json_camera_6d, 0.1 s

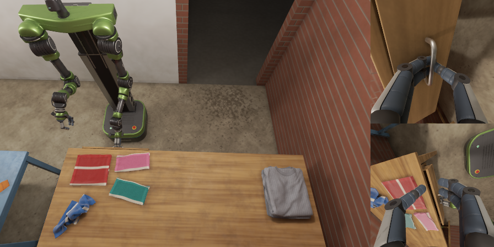R -869 19 1468, 0 64 77, 18 -76 63, 24, tips 0 -21 145, 12 20 146, -12 20 147. L -581 210 1700, -2 100 0, 1 0 100, 0, tips 0 3 143, 12 -1 145, -12 -1 145. Base. Camera 2293, 0 -46 -89
{"right": {"position": [-0.869, 0.019, 1.468], "rotation": [-0.984, -0.138, 0.116, 0.181, -0.759, 0.625], "gripper": 0.024, "thumb": [0.000, -0.021, 0.145], "index": [0.012, 0.020, 0.146], "middle": [-0.012, 0.020, 0.147]}, "left": {"position": [-0.581, 0.210, 1.700], "rotation": [-1.000, -0.020, 0.009, 0.009, 0.001, 1.000], "gripper": 0.000, "thumb": [0.000, 0.003, 0.143], "index": [0.012, -0.001, 0.145], "middle": [-0.012, -0.001, 0.145]}, "base": [0.000, 0.000, 0.000]}

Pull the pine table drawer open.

{"right": {"position": [-0.869, 0.018, 1.468], "rotation": [-0.983, -0.139, 0.118, 0.183, -0.758, 0.626], "gripper": 0.024, "thumb": [0.000, -0.021, 0.145], "index": [0.012, 0.020, 0.146], "middle": [-0.012, 0.020, 0.147]}, "left": {"position": [-0.581, 0.180, 1.713], "rotation": [-1.000, -0.021, 0.008, 0.008, 0.005, 1.000], "gripper": 0.000, "thumb": [0.000, -0.018, 0.130], "index": [0.012, 0.015, 0.136], "middle": [-0.012, 0.016, 0.135]}, "base": [0.000, 0.000, 0.000]}
